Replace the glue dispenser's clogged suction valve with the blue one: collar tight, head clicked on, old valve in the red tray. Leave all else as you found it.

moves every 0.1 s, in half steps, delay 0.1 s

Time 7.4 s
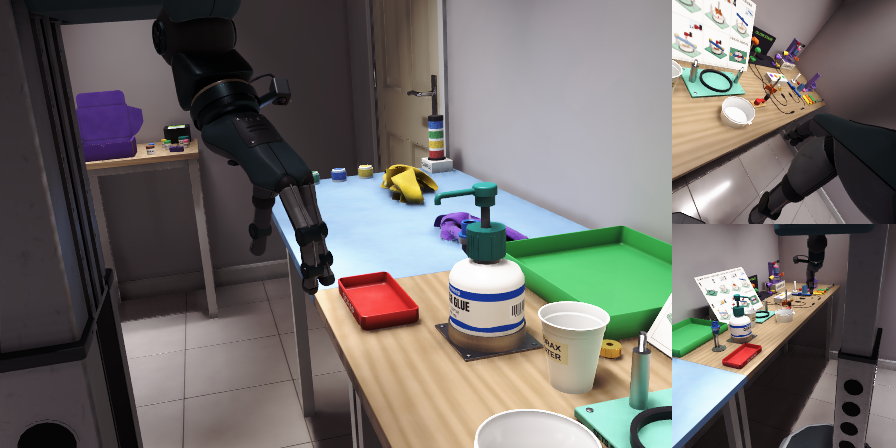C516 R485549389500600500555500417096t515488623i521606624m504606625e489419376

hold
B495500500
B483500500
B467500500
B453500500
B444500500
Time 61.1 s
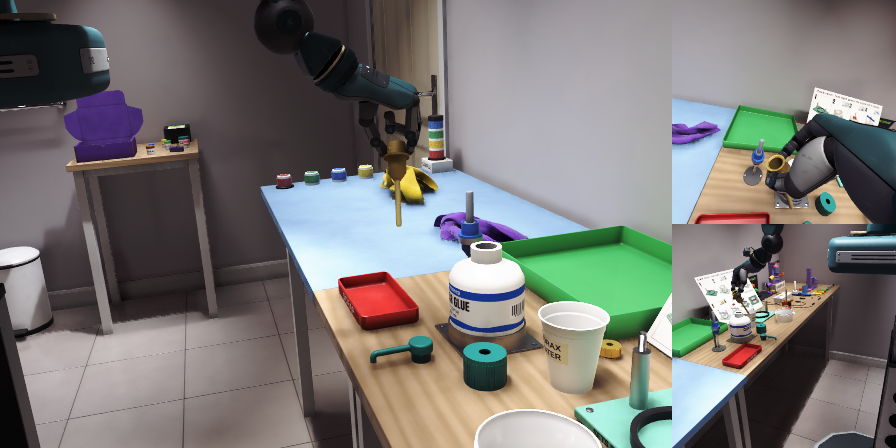C516 R518541475511592538598495481012t515526624i516562626m507545562e467408452

R465592541485474506500
R468602536487476506500
R473600530488480503500
R477584523492484502500
R484562517494490502500
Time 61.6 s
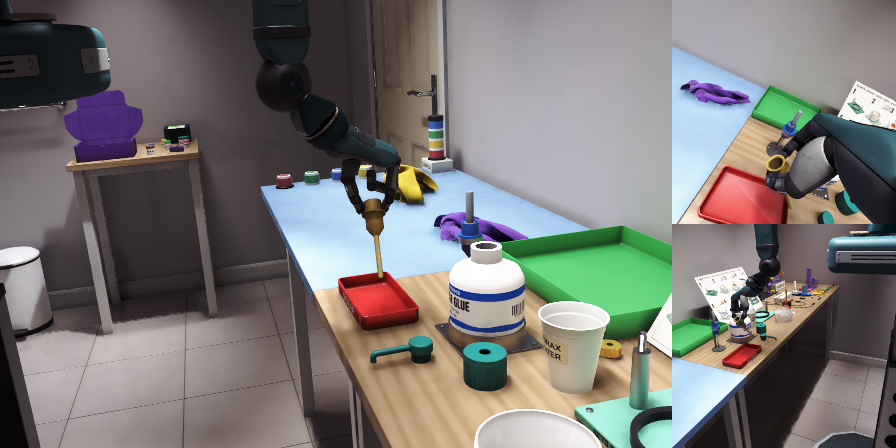C516 R510564483500596527600499503012t515526624i516562626m507545562e477425462

R491538511496494501500
R495518505498496501500
R499506502
hold
hold
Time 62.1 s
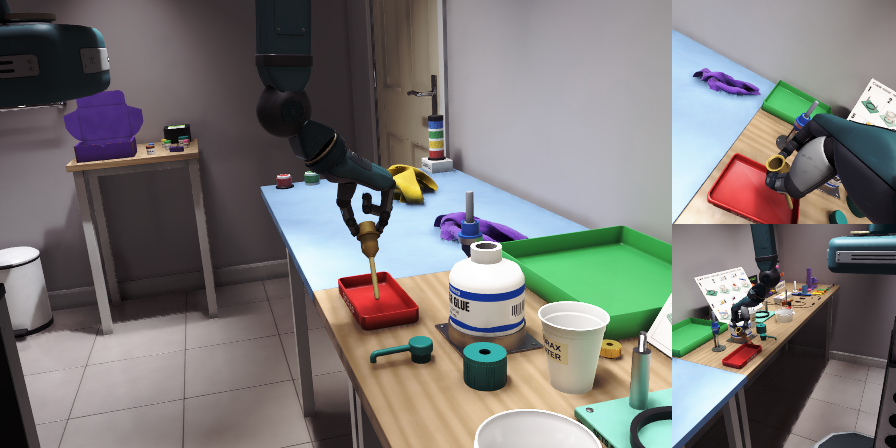C516 R508572485498597525600500507012t515526624i516562626m507545562e479433466

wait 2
R498522501502502499500
R497544505
R497556513502498499500
R498550521500496500500
R495546526500494500500
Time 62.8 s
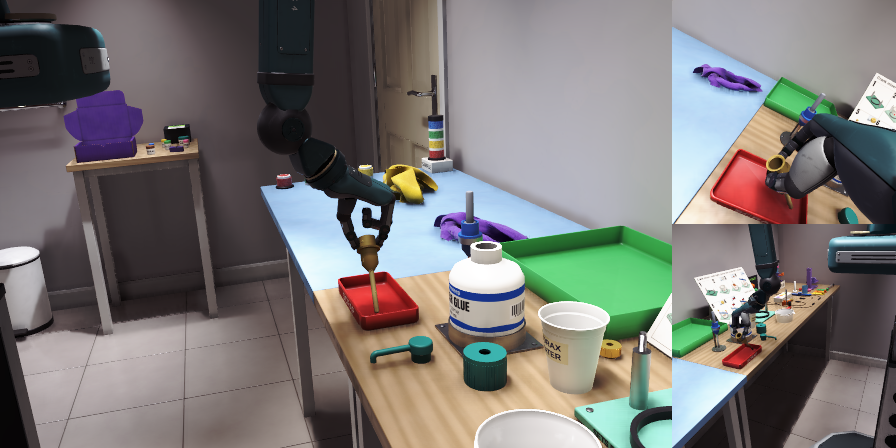C516 R508579486498597526600500507012t515526624i516562626m507545562e481441468

R495544528500494500500
R495546528500494500500
R497548526500494500500
R497548519500494500500
R496546516
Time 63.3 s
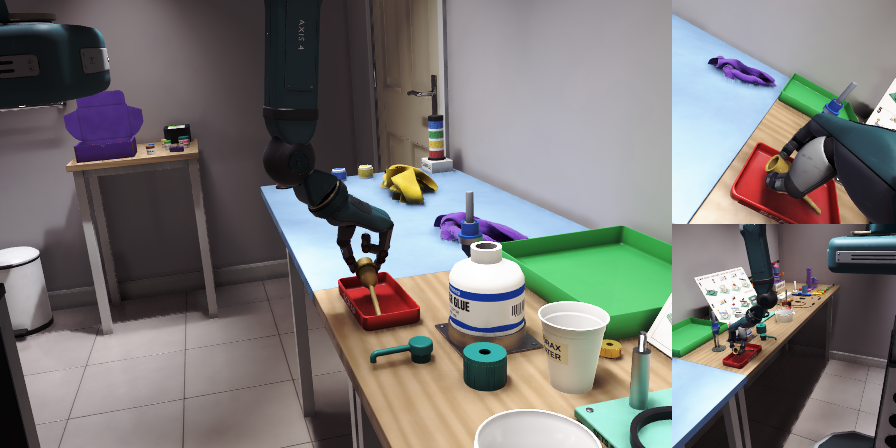C516 R507591493497597526599500513013t515526624i516562626m507545562e482453473

R498530509
hold
hold
hold
Rt501508498i501492497
R500498500t499500500i500499500
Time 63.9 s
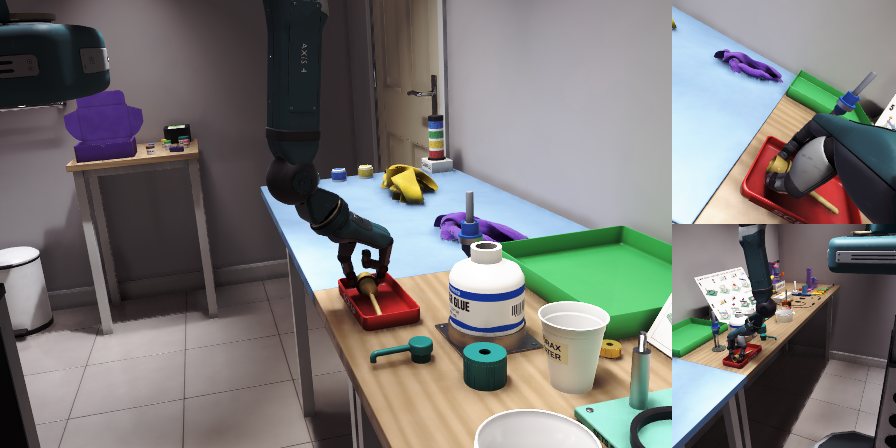C516 R506597495496597526599500514013t516526624i516562626m507545562e482459475

R500496500t500498500i500502500
R498492501t500496500i500504500
R498468501t500490500i500513500m500500502
R500442500t500488500i500515500m500499507
R507426496506508498500t500494500i500511500m500499509
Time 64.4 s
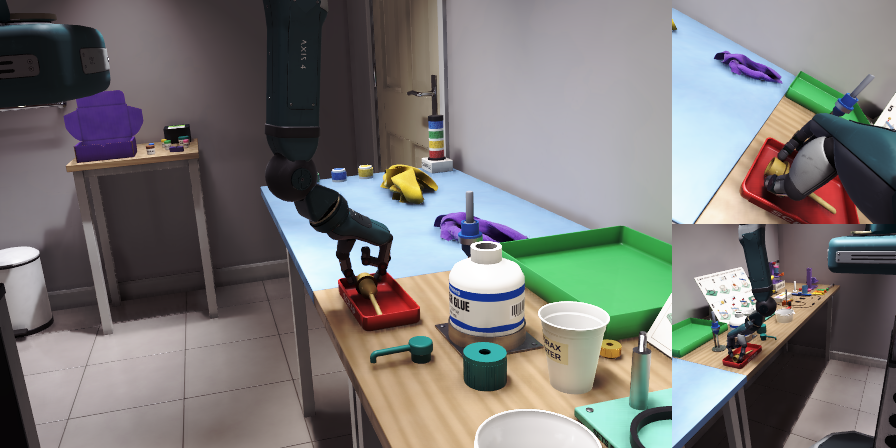C516 R506594495496597526599500514020t515521624i515567626m507545563e482456475

R512426491512516497500t500499500i500504500m500499507
R519438486519522495500t500502500m499500505
R522454484524526496500
R526462481526528495500m500500502
R528464480526528495500
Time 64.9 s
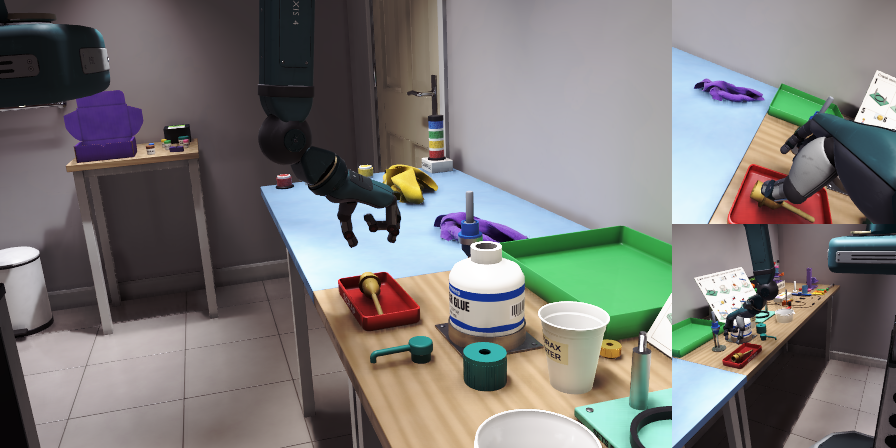C516 R510578493504593537600496500030t515516624i515578626m506543573e481443471

R528462480527528493500m500500501
R526464481527528493500
R530468479528526495500
R537474475528526495500
R545480469527528493500
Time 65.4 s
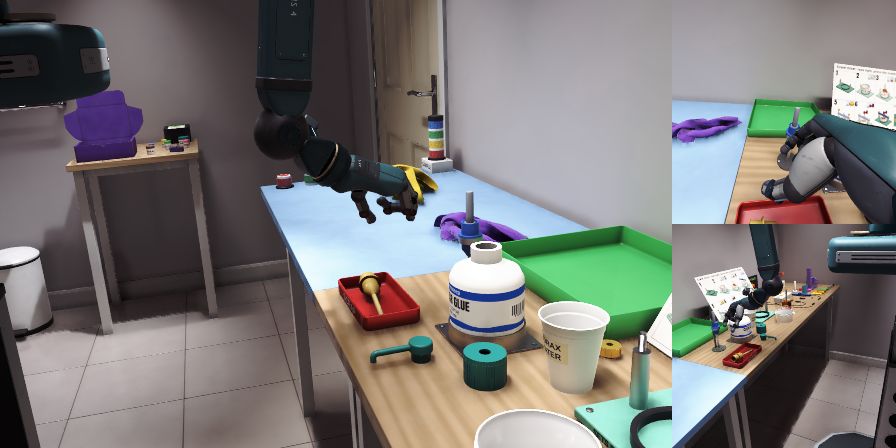C516 R518568489519581555597494475030t515516624i515578626m506543574e482441465

R555488464527528493500
R566498459527528493500
R575506457527528493500
R569510458523524492500
R556508464517518493500
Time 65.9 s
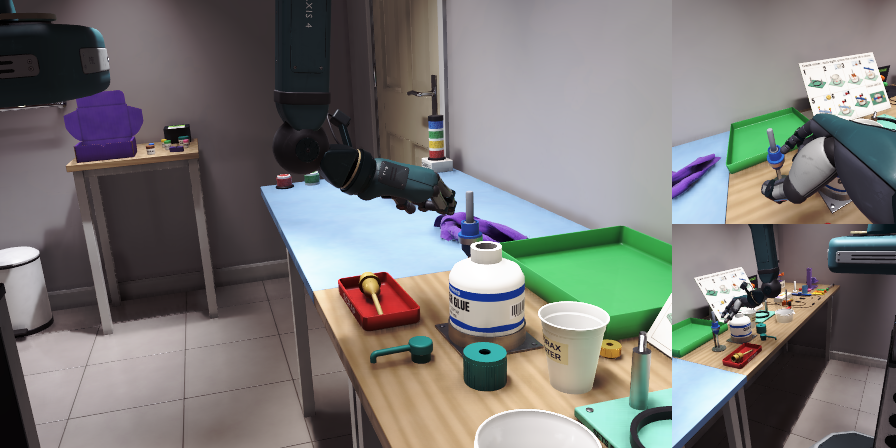C516 R533565481539564566587498451030t515516624i515578626m506543574e486446458

R535504476509512495500
R517502487506506498500
R507500494
R503500497
hold
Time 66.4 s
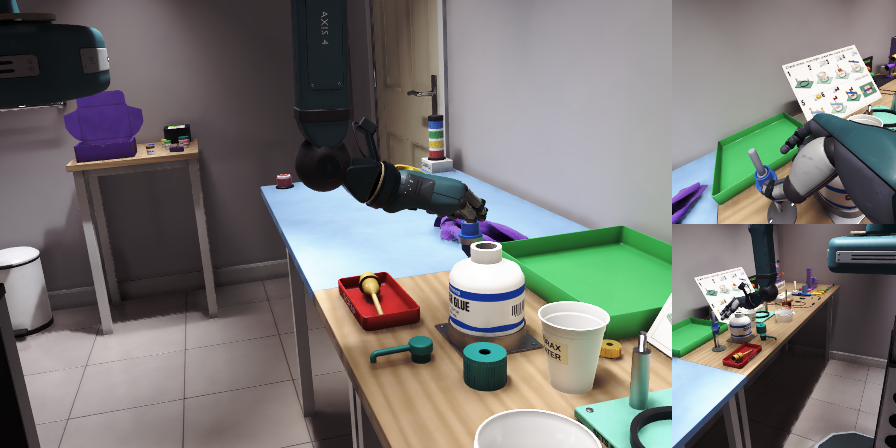C516 R542566476547557568582500443030t515516624i515578626m506543574e488451454

hold
hold
R509514512500498500500t500505500i500494500
R518528526500494500500
R521534532498494501500t500505500i500493500
R518528528t500504500i500493500
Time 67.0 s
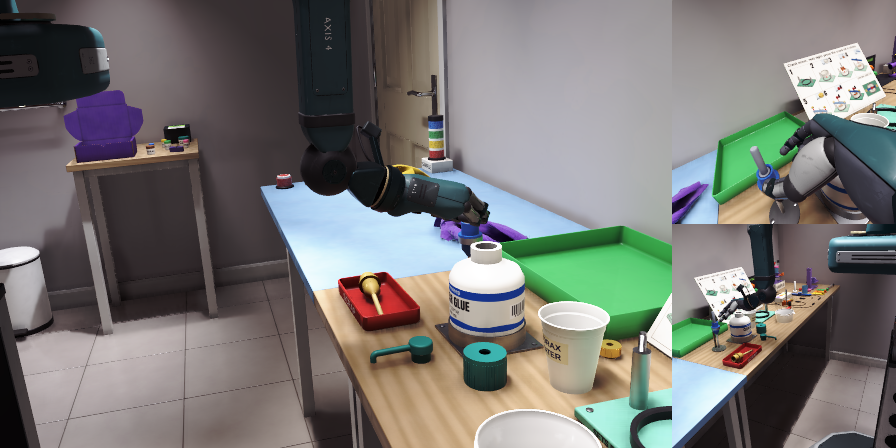C516 R544569478546557568583500444025t515519625i515574626m506543574e488454455

R512520520500496500500t500504500i500493500
R508512512t500504500i500493500
Rt500505500i500493500
R502502501t499505500i500492500
Rt500502500i500497499
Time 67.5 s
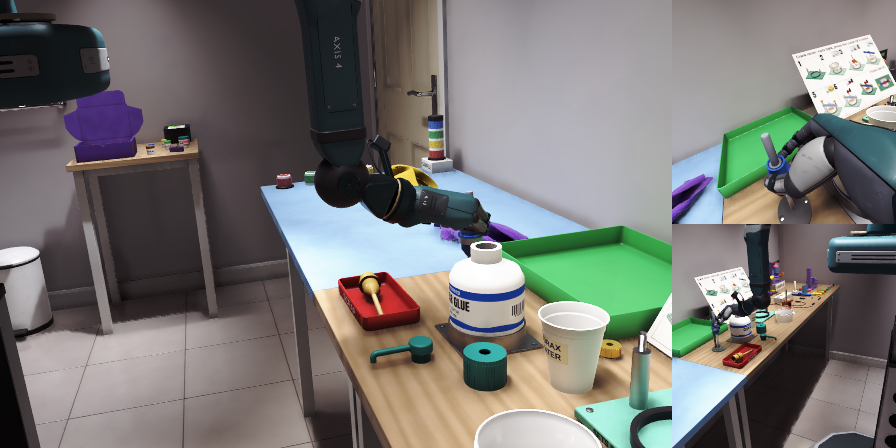C516 R547574483544557569584500446015t516525625i515565626m506543574e488459458

Rt500506498i501491497m500500499
Rt501512497i502486495m500500497
Rt501517495i503482494
Rm500500497
Rm500500497
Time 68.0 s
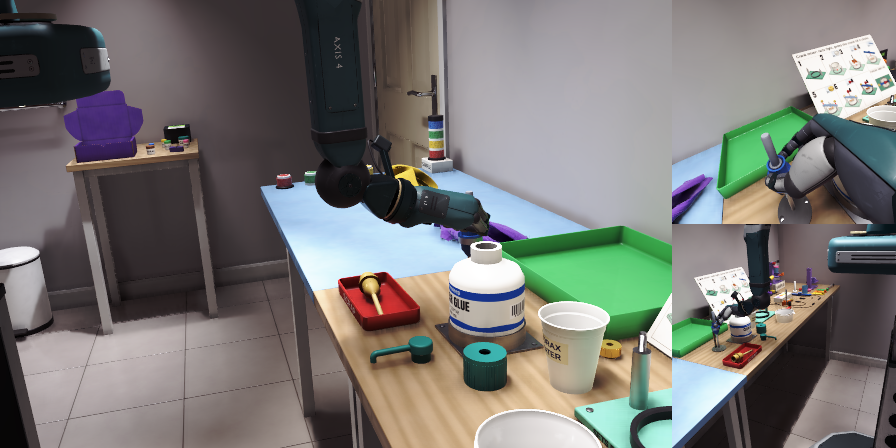C516 R547574483544557569584500446013t515526624i515562626m506544572e488459458

Rm500500497
Rm500500497
hold
Rm500500497
R500496500
R500480500
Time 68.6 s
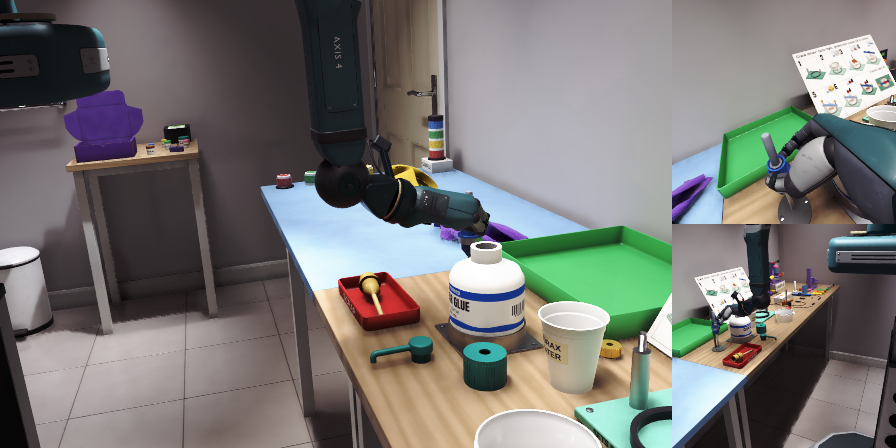C516 R547574483544557569584500446012t515526624i516562626m506544567e488459458

R500458500t502516496m500500497
R500436500
R500420500
R500406500m500501499
R500396500
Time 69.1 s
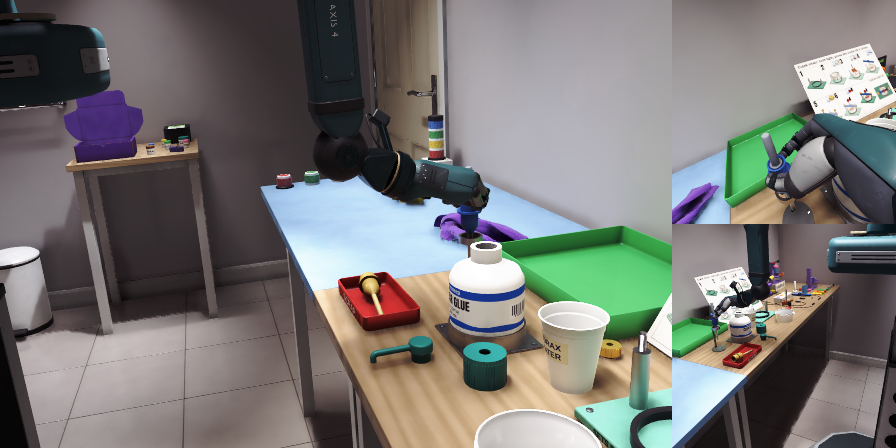C516 R547562483544557569584500446012t515526624i516562626m506544563e487447457

R500390500
R499390496500500500500
R496398478500504500500
R496410455500508500500
R495434429500514500500
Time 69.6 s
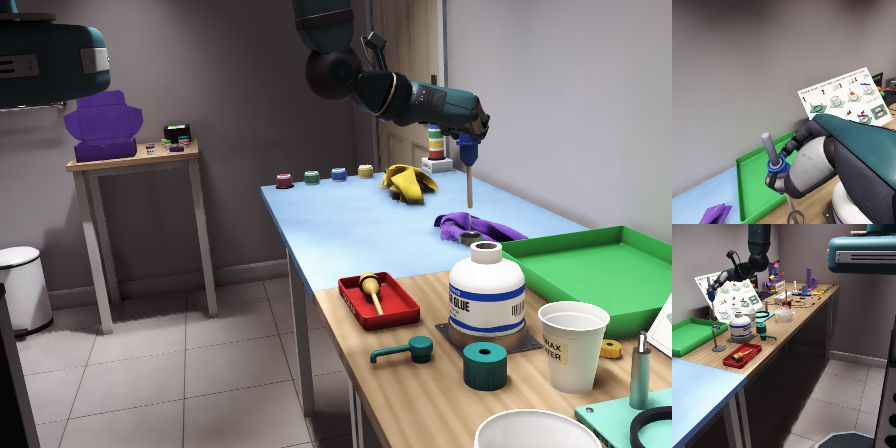C516 R547535481545558568584500445013t516526624i516562626m506545563e478422454

R494460408500518500500
R492482396500520500500
R492500396500520500500
R495534412500518500500
R497566435500514500500
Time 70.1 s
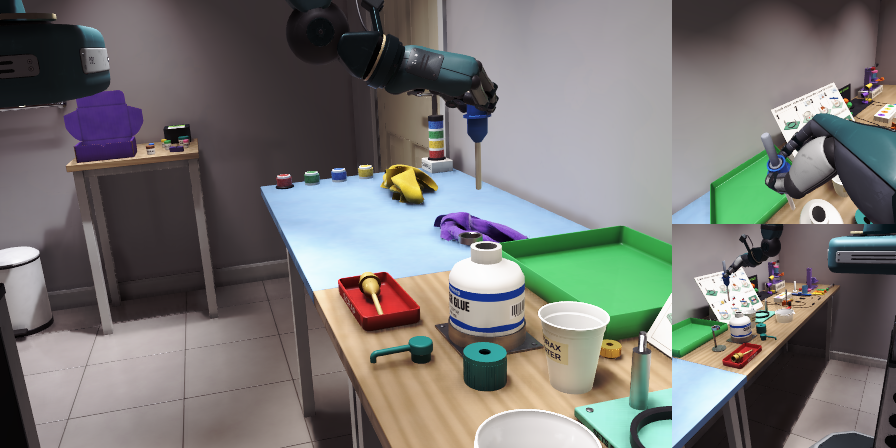C516 R545525458555558561575500433013t516526624i516562626m506545563e473412442

R500592463
R500604485
R499606496
R498598499
R499578498
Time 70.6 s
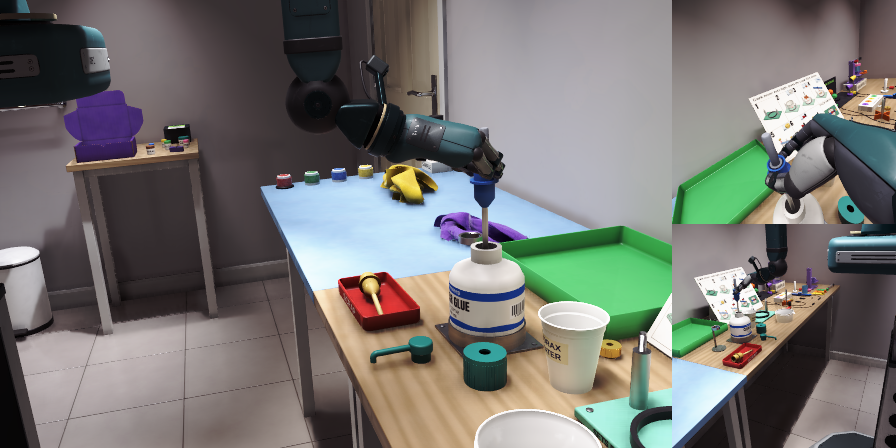C516 R545547450558558557570500429013t516526624i516562626m506545563e485432438

R499558498
R499544498
R499536498
R499534498
R499532498
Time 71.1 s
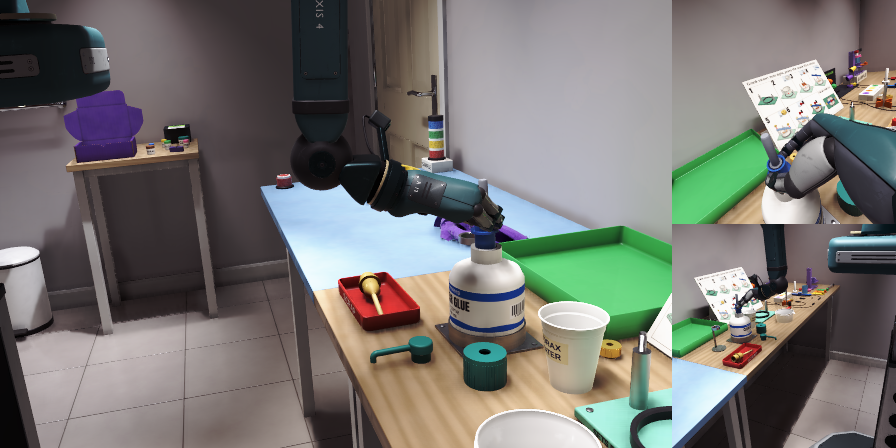C516 R545563449558557557570500429013t515526624i516562626m506545563e490447438

R498520499
hold
hold
Rt502512497i502487496
Rt500504499i500496499
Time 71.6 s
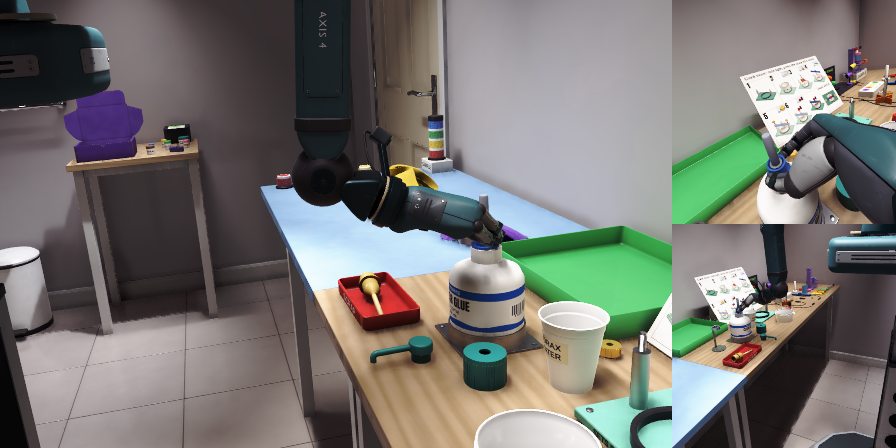C516 R545567449558557557570500429013t516526624i516562626m506545563e490451438

R498498499t500499500i500501500
R497494497t500497500i500503500
R489478491500502500500t500495500i500504500
R480460481500504500500t500487500i500515499m500499505
R469442471500506500500t500491500i500513499m500500506
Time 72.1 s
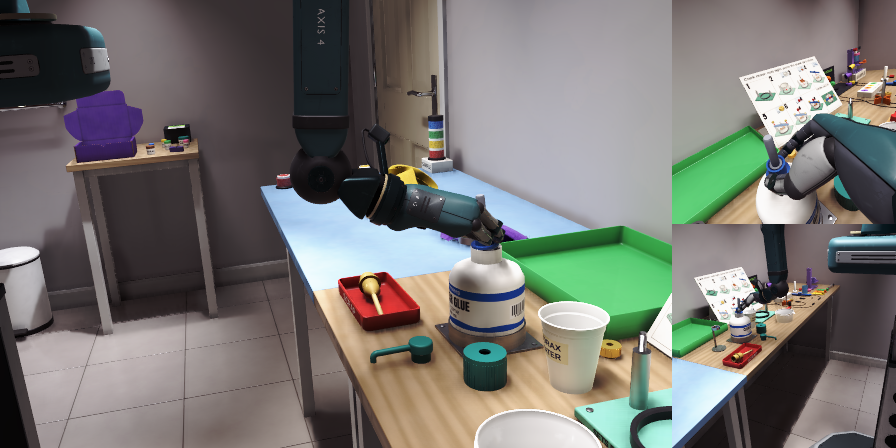C516 R544565448559558557570500428017t516523624i516566626m506545563e490449438

R466434468502508499500t499496500i499509499m500500506
R469438469502508499500i499502500m500500506
R475452476m500499505
R486474487500502500500m500499504
R495490495i500499500
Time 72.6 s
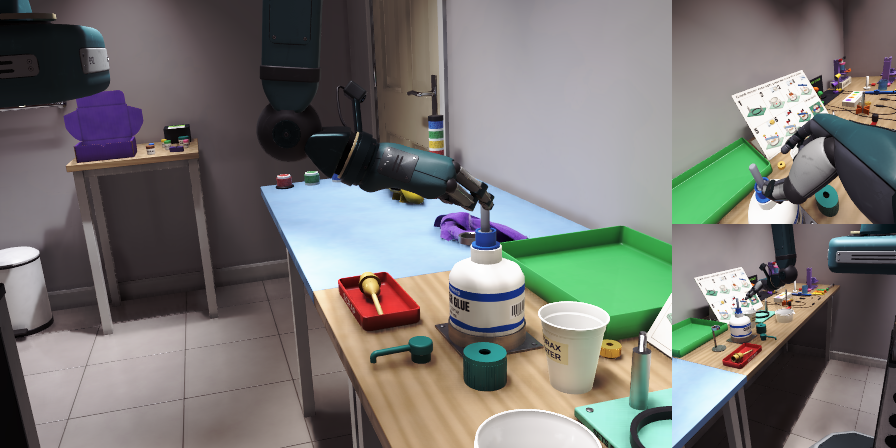C516 R536551441562557554565500424030t515516624i515578625m506544572e486435433

R500500500500500500500m500500501
hold
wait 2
Rt500499500i500501500m500500501
Rt500493501i501509501m499501512
Rt500483501i503519501m498511532
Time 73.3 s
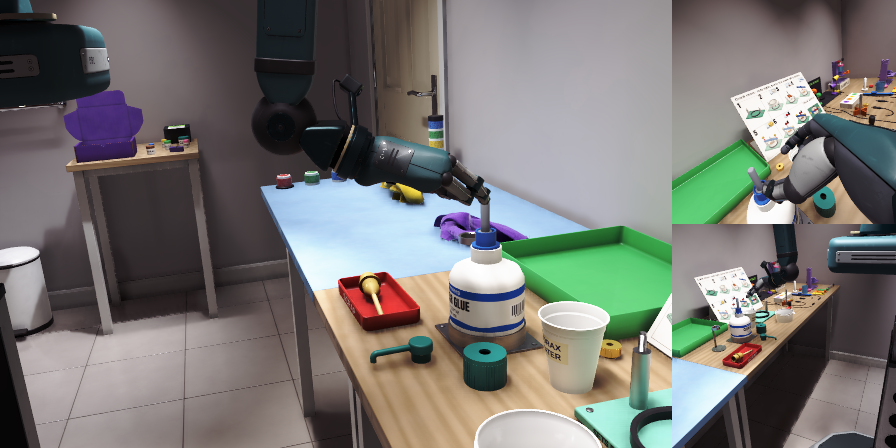C516 R536550440562557553565500424030t515516624i515577625m506543574e486434433

Rt500476499i505524499m498539547
Rt500478498i504518498m499559538
Ri504511498m500546519
Rm500530503
hold
